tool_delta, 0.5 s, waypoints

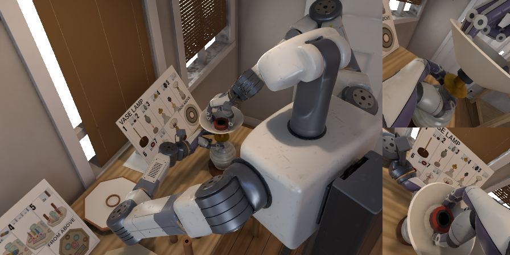R 37 810 907, 2 100 1, -80 1 60, 62, tips 15 8 124, 23 85 125, 6 85 125, -10 40 65, -21 39 59. L 33 909 907, 95 31 -3, -3 0 -100, 36, tips 14 -20 124, 24 -69 126, 6 -73 126, -10 -43 56, -22 -42 51. Base. Camera 1066, -6 67 74, 100 9 0

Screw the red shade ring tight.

R501500498499501412501t500499500i500500500r500500501l500500501 L499500500500500500485t503474493i499512497m499512497r500500500l501501500 B500500500
